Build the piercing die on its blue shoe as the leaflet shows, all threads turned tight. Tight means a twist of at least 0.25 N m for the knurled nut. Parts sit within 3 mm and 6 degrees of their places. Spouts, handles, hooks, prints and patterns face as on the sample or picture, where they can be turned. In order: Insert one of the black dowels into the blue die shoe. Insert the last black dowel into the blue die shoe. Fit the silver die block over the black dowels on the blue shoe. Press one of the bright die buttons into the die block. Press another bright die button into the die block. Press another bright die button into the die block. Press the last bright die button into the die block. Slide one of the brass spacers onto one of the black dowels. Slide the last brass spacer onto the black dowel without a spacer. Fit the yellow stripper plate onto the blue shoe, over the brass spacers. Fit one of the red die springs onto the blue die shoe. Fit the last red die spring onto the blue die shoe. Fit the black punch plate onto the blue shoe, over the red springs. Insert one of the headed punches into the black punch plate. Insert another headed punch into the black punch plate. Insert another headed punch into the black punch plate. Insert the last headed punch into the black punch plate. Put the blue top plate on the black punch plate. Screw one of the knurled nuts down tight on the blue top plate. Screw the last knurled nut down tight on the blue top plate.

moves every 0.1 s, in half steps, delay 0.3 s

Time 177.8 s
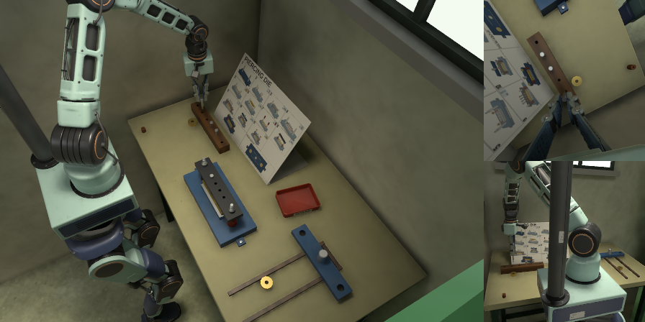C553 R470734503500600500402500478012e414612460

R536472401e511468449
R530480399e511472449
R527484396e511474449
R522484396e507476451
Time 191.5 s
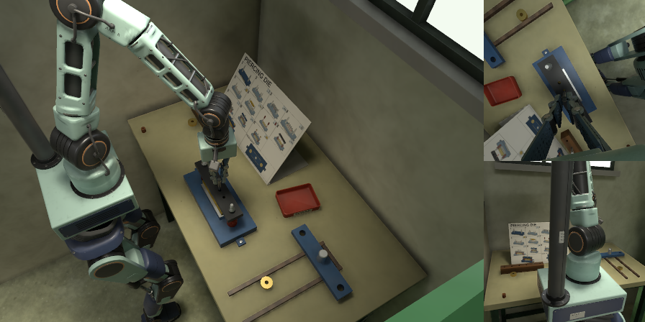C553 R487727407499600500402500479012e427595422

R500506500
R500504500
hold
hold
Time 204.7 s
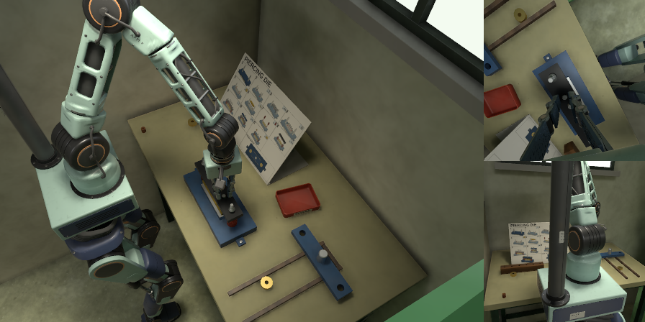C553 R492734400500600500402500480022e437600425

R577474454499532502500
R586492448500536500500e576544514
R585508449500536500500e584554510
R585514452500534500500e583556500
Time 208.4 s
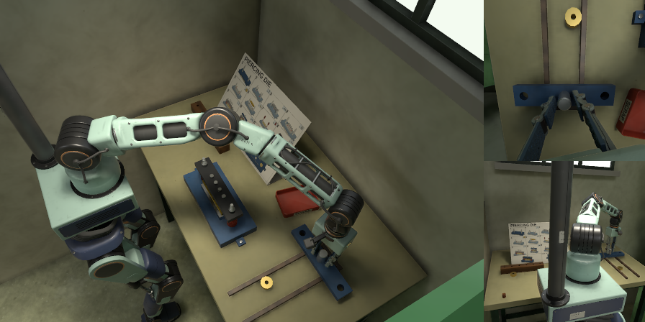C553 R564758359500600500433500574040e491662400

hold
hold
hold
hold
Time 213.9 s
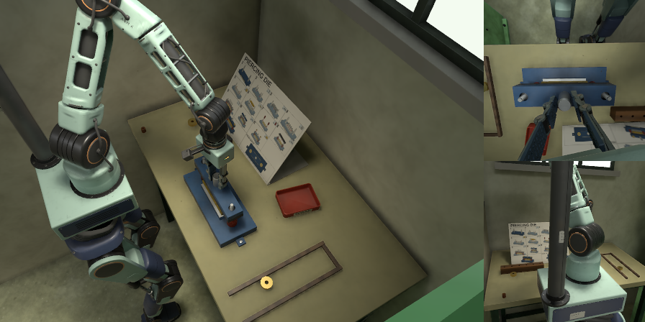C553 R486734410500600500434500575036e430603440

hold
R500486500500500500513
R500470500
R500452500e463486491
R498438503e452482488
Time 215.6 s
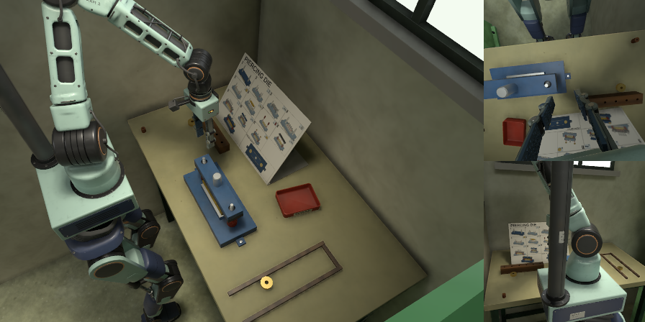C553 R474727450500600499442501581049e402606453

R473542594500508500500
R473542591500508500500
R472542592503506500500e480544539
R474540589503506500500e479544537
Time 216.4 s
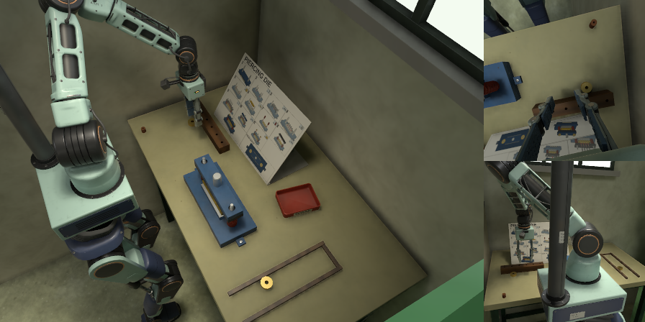C553 R462745490500600499451501587049e392625472

R493538527e501526516
R498530510
R499520504
R502512501
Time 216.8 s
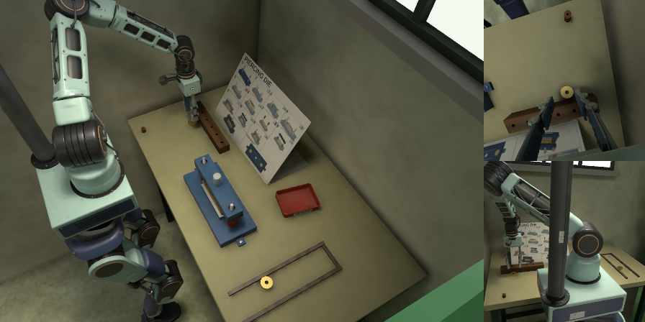C553 R458755502500600499454501589049e391634478

R500508500
hold
hold
R500500500
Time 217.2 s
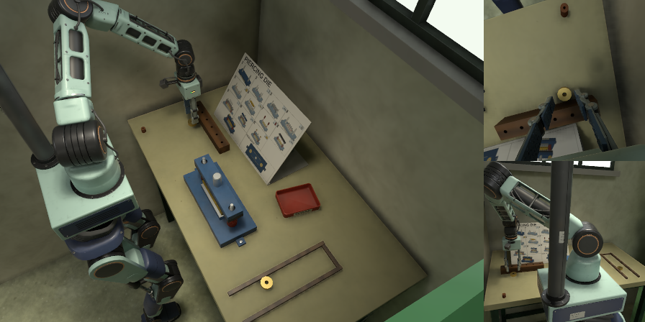C553 R458758502500600500454500589049e392636479

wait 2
R500510500
R500522500
R500526500
R503526500
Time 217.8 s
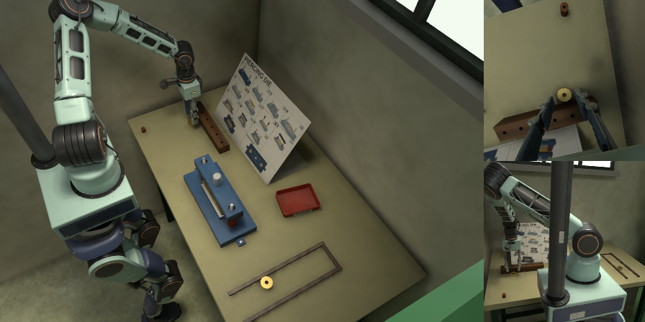C553 R458759502500600500454500589049e392636480

R500522500
R500514500
R500508500
hold
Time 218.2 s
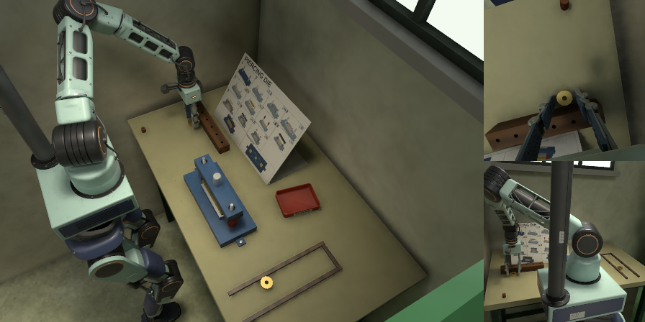C553 R458765502500600500454500589049e394639481

hold
R500500500500500500460
R500500500500500500460
R500500500500500500460
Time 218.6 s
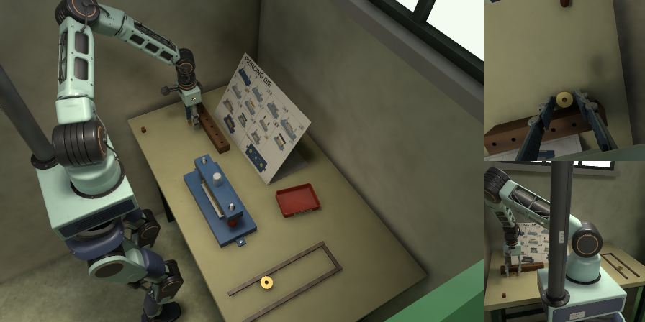C553 R458766502500600500454500589049e394639482

R500500500500500500460
hold
hold
hold
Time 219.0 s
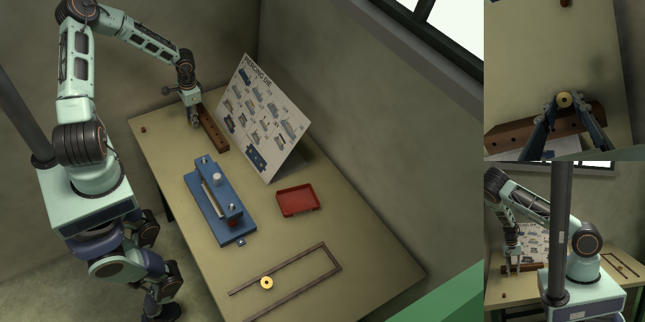C553 R458766502500600500454500589033e394639482

hold
R500488497500498500500
R498476489500494500500e491484491
R496464470500488500500e488470482
R493456451500482500500
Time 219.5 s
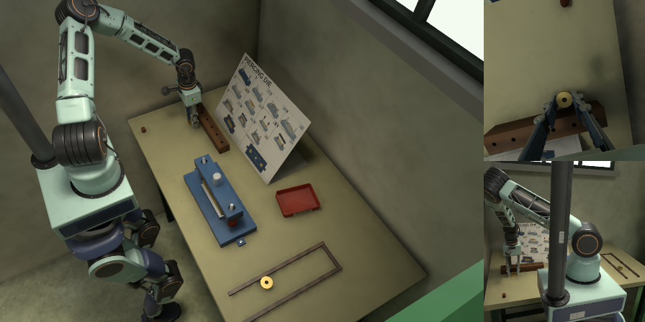C553 R458766502500600500454500589033e394639481

R492448431499474502500
R496444419499468502500
R499444411497464500500e505432447
R505446410498464499500e505438445
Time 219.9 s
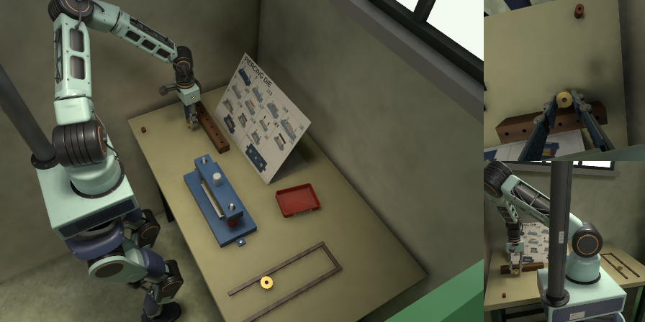C553 R457758494500600501445500583033e393628475

R508446413498464499500e513442440
R512446413497464500500e517442438
R518448415497464500500e519446435
R526450415497464500500e520454433
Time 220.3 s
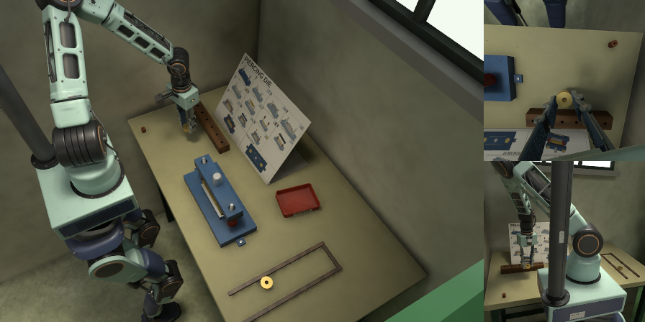C553 R457745475500600501424500565033e395613461

R529448413498464499500e522458430
R534448414498464499500e521460432
R539452417498464499500e522468437
R541458421497464500500
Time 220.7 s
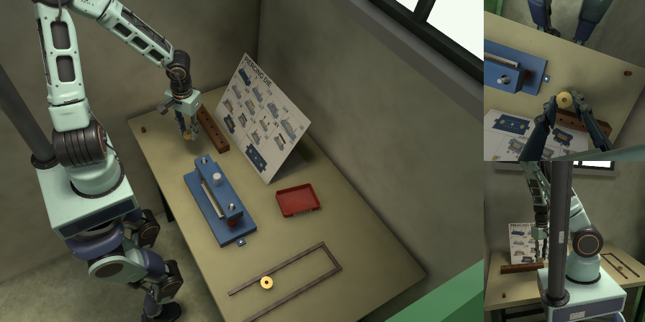C553 R462734456500600501409500542033e400601445

R540468433497470500500
R535480447498476499500
R525498464497484498500
R517512480498490499500
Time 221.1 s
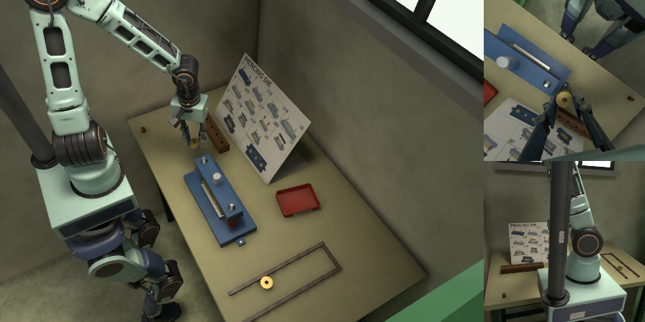C553 R469724439499600501401499516033e406595432

R509516491498496499500
R504512498
hold
R502502501
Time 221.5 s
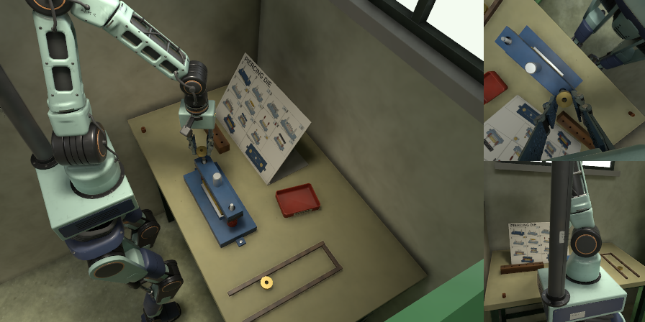C553 R474725432499600500400499505033e410595431

hold
R500500500
hold
hold
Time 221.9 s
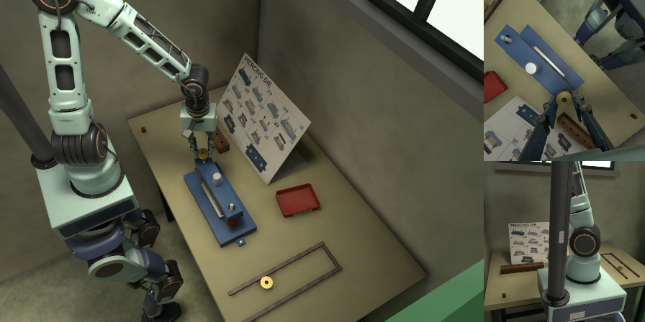C553 R474726432500600500400500505033e411595432

R500506500
R500512500
R500514500
R500514500
R500512500
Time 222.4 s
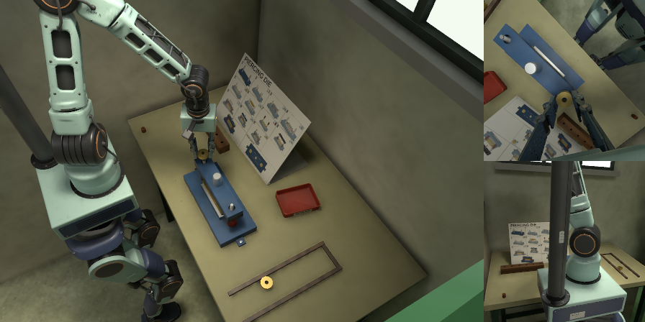C553 R474727432500600500400500505033e412596433

R500508500
R498508499
R498510499
hold
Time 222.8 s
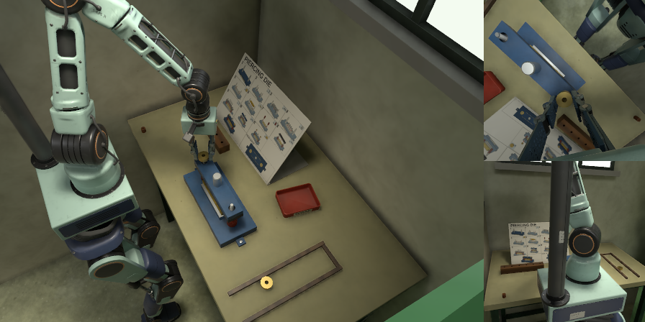C553 R474730432500600500400500505033e413597435

hold
hold
hold
R500504500
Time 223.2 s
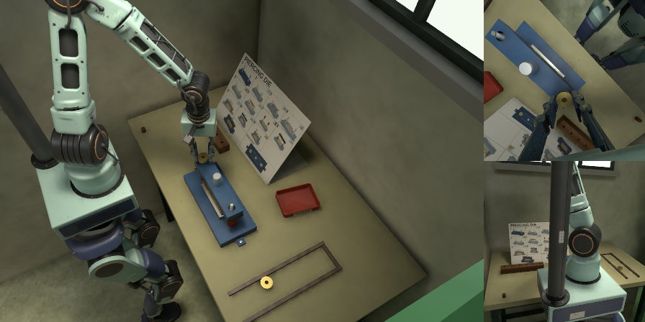C553 R474731432500600500400500505033e414597436

R500510500
R500510500
R501506498
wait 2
R498504499500544500500e493512527
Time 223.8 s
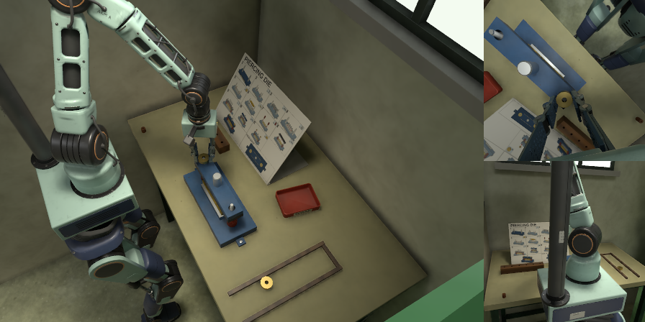C553 R474733432500600500400500505033e416598437

R498504499500590500500
R498502499500604500500e486526554
R498502499500606500500
R498502499500604500500e486534558
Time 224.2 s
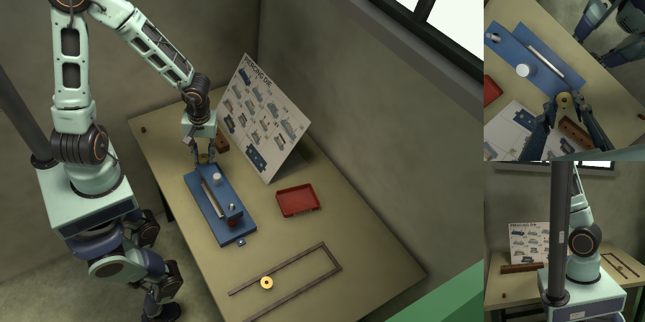C553 R474733432500600500404500527033e414600441

R498502499500602500500
R498502499500602500500e487542557
R498502499500604500500
R498502499500606500500e491548555
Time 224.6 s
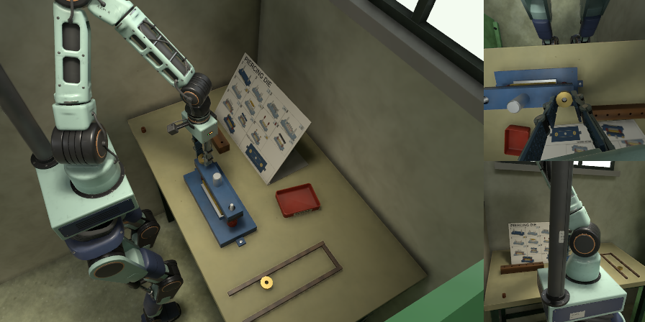C553 R474733432500600500452500588033e410607454

R498502499500606500500
R498502499500606500500e493550549
R500502500500606500500
R500502500500604500500e496550544
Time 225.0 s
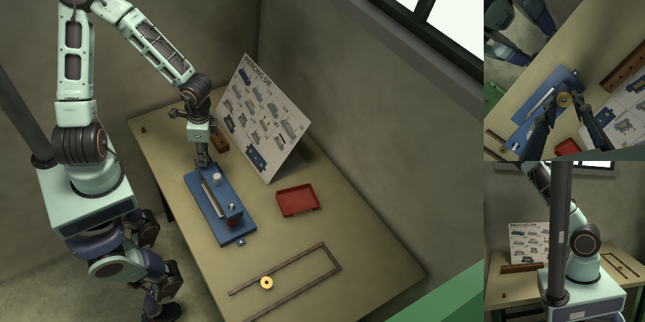C553 R475733432500600500528500596033e408616465

R500502500500604500500
R500502500500604500500
R500502500500604500500e497550532
R500502500500606500500
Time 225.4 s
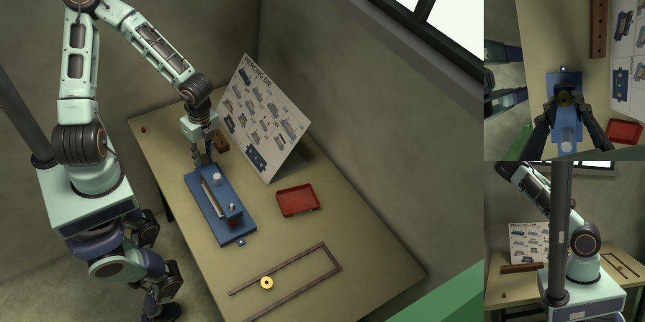C553 R475733432500600500587500548033e407627474

R500502500500604500500
R500502500500606500500e500548527
R500502500500604500500
R500502500500604500500
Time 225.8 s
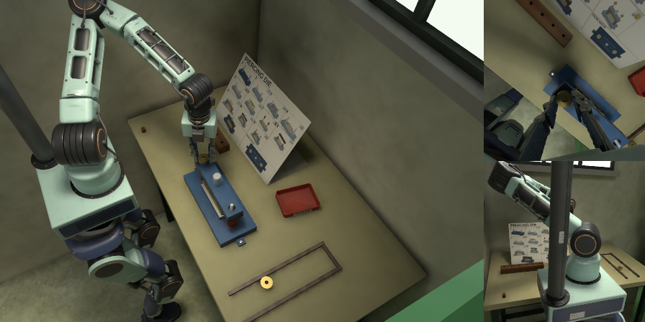C553 R475733432500600500596500472033e406636480

R500502500500606500500e502544518
R500502500500604500500
R500502500500604500500
R500502500500604500500e504540515
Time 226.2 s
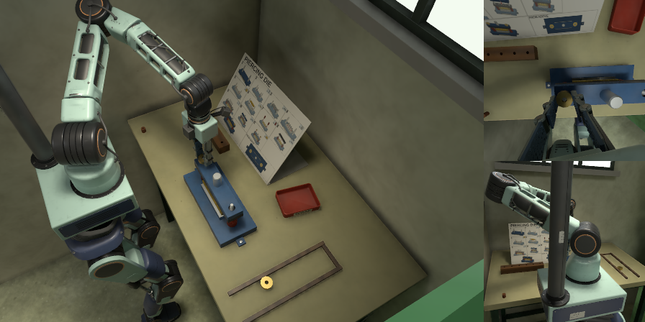C553 R475733432500600500548500412033e407646485

R500502500500598500500
R500502500500560500500
hold
hold
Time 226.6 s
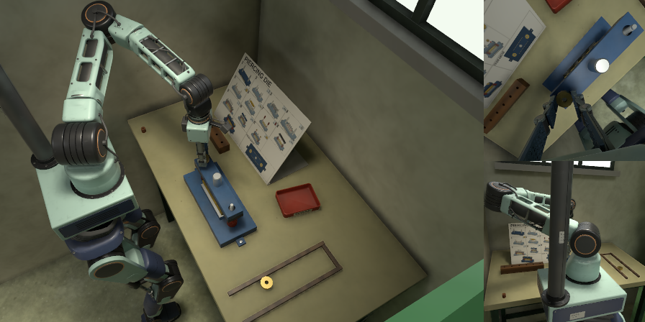C553 R475733432500600500472500404033e407654488

hold
R500502500500500500514
hold
hold
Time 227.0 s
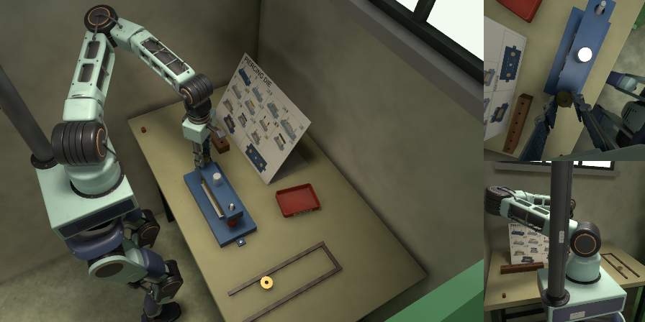C553 R475733432500600500456500410033e408654488

hold
R500500500500476500500
R500498500500436500500e496482495
R500498500500410500500
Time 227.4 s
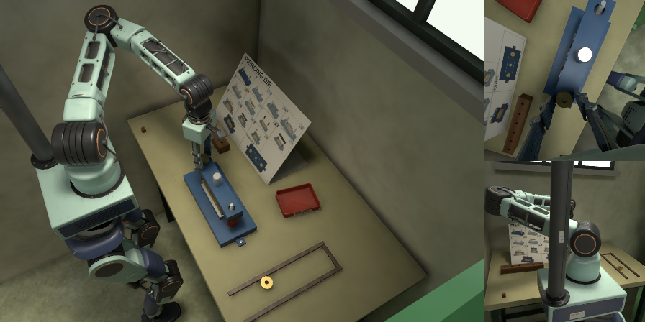C553 R475733432501600500455500411047e408654488

R500498500500400500500e495468489
R500498500500398500500
R500500500500400500500
R500500500500398500500e496462485
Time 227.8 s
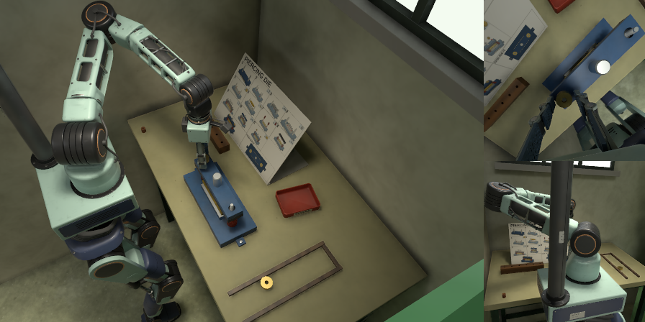C553 R475733432500600500514500401047e407649486

R500500500500400500500
R500500500500400500500e495462482
R500500500500398500500
R500500500500400500500e498460479
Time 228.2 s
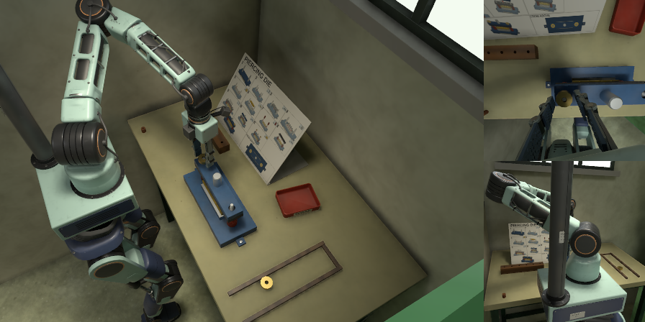C553 R475733432500600500579500438047e407640482

R500500500500398500500
R498500499500398500500e500458473
R498500499500400500500
R500500500500398500500
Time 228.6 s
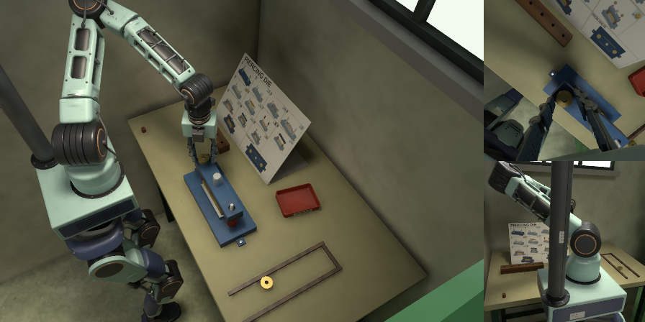C553 R475733432500600500599500512047e407631477

R500498500500402500500e504456463
R500498500500398500500
R500500500500400500500e507458459
R500500500500402500500
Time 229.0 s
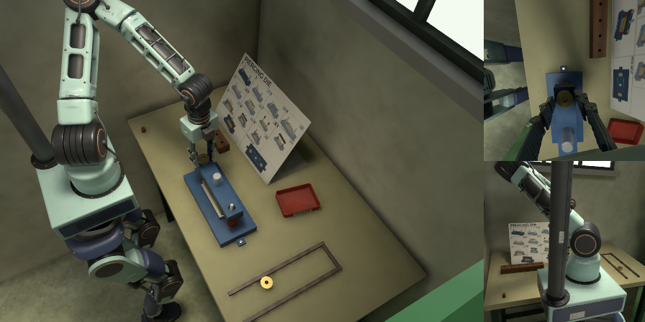C553 R475733432500600500563500577047e407620469

R502500501500400500500e509458453
R500500500500398500500
R500500500500398500500e512462448
R500500500500400500500
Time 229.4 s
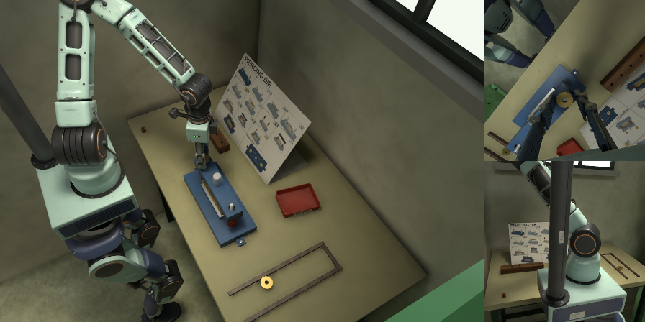C553 R474733432500600500493500600047e409611459

R500500500500400500500e514468449
R500500500500400500500
R500500500500402500500
R500500500500402500500e512480455
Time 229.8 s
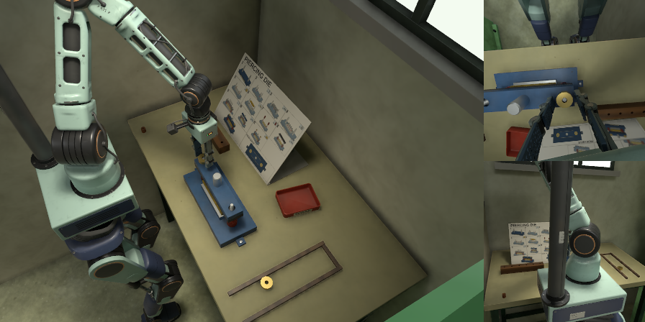C553 R474733432500600500424500565047e412603447

R500498500500398500500
R499500502500422500500
R500500500500464500500
hold
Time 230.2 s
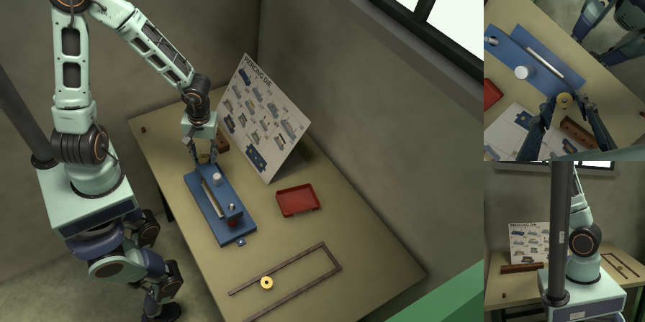C553 R474733432500600500400500494047e416598436

hold
R500500500500500500460
R500500500500500500460
R500500500500500500460
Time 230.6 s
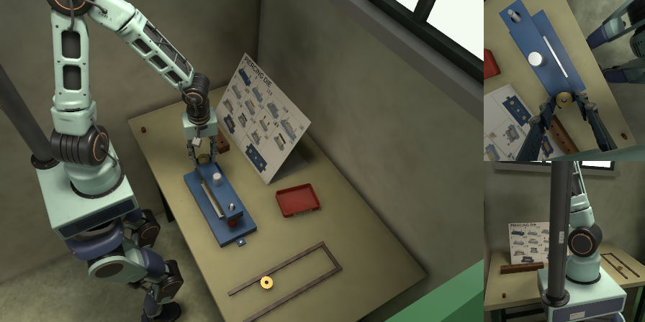C553 R474733432500600500402500478047e416597434

R500500500500500500462
hold
hold
R500500500500526500500e496504517
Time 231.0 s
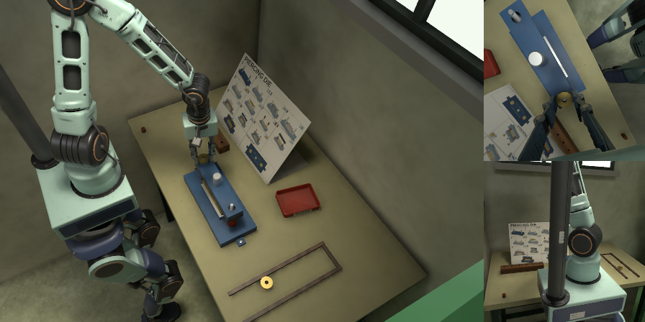C553 R474733432500600500402500478034e417597434

R500500500500568500500
R500500500500596500500e486518544
R500500500500606500500
R500500500500608500500e484528557
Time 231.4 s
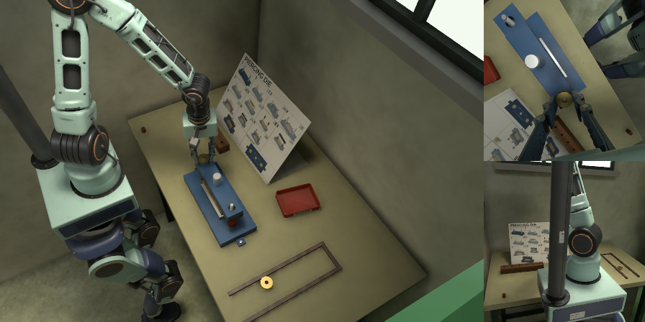C553 R474733432500600500400500502034e416598437

R500500500500606500500
R500500500500604500500e485536560
R500500500500608500500
R500500500500606500500e489544558
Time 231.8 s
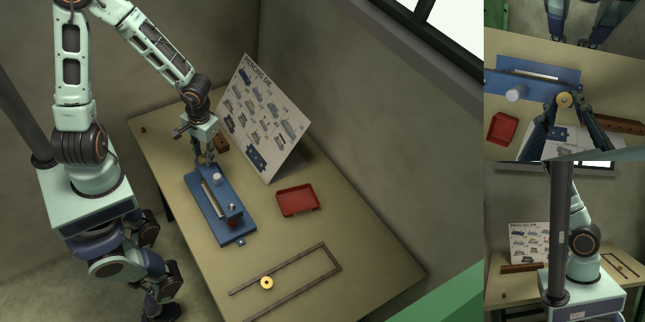C553 R474733432500600500432500573034e412604449

R500500500500606500500
R500500500500604500500e490548552
R500500500500604500500
R500500500500606500500e494550547
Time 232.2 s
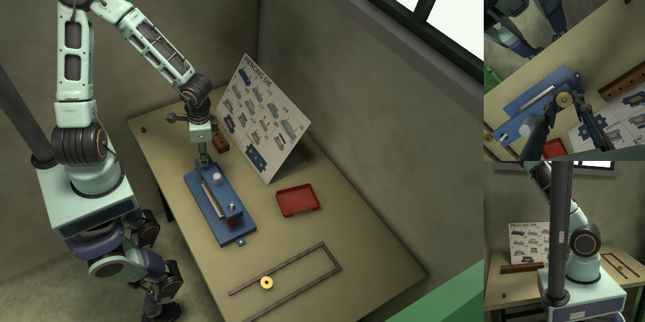C553 R475733432500600500507500600034e409613462

R500500500500606500500
R500500500500604500500
R498500499500606500500e495548535
R498500499500608500500
